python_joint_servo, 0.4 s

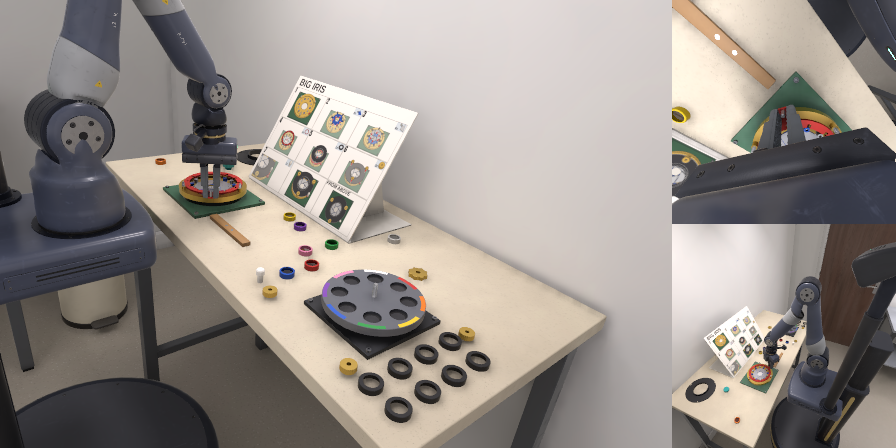R joints -6 22 125 2 32 124, 326 32 47, 0 2 -100, -87 49 0, 11. Torso joints 488. Base. Camera -102 -898 468, 59 68 -43, 78 -61 9
arm.servo_j([-0.105, 0.392, 2.185, 0.029, 0.559, 2.166])
arm.gripper.move(0.011)
torso.move(0.488)
base.move(0.000, 0.000, 0.000)

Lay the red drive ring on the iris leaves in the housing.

arm.servo_j([-0.118, 0.405, 2.181, 0.012, 0.559, 2.195])
arm.gripper.move(0.000)
